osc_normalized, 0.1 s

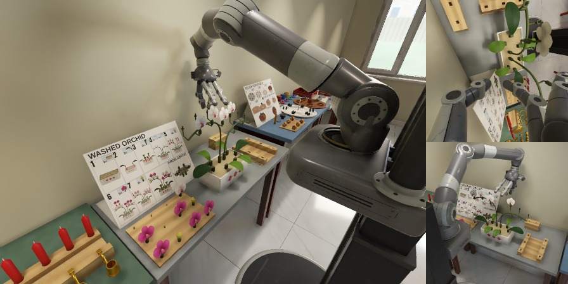R 662 -82 330, -22 11 -97, -94 24 24, 23, tips 0 -24 176, 30 120 161, 0 22 178, -30 124 158. Base. Camera 24 621 642, 56 -67 -48, -76 -65 3

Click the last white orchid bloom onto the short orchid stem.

[0.026, 0.105, -0.127, -0.019, -0.020, -0.058, 0.68, 0.000, -0.007, -0.001, 0.000, 0.000, 0.000, 0.000, 0.000, 0.000, 0.000, 0.000, 0.000, 0.000, 0.000, 0.000]
